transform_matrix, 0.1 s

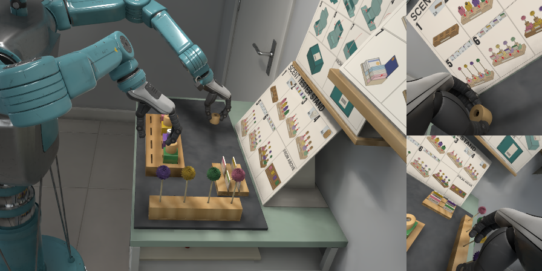R 430 -236 199, 0 0 -100, 96 -29 0, 50, tips 15 14 125, 23 79 125, 7 79 126. L 647 115 69, -2 0 -100, -98 -22 2, 24, tips 16 -26 124, 24 -65 126, 6 -65 125. Base. Camera 376 -1062 715, 17 84 -52, 98 -12 13
right matrix: 0.286 0.958 0.003 0.430 0.958 -0.286 -0.003 -0.236 -0.002 0.004 -1.000 0.199; gripper: 0.050; thumb: 0.015 0.014 0.125; index: 0.023 0.079 0.125; middle: 0.007 0.079 0.126
left matrix: 0.221 -0.975 -0.016 0.647 -0.975 -0.221 -0.004 0.115 0.001 0.017 -1.000 0.069; gripper: 0.024; thumb: 0.016 -0.026 0.124; index: 0.024 -0.065 0.126; middle: 0.006 -0.065 0.125
base: 0.000 0.000 0.000

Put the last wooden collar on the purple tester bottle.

right matrix: 0.081 0.997 0.004 0.423 0.997 -0.081 -0.003 -0.254 -0.002 0.004 -1.000 0.210; thumb: 0.015 0.013 0.125; index: 0.023 0.080 0.125
left matrix: 0.497 -0.867 -0.037 0.612 -0.868 -0.496 -0.019 0.081 -0.001 0.041 -0.999 0.087; gripper: 0.009; thumb: 0.017 -0.039 0.121; index: 0.023 -0.059 0.124; middle: 0.006 -0.059 0.123
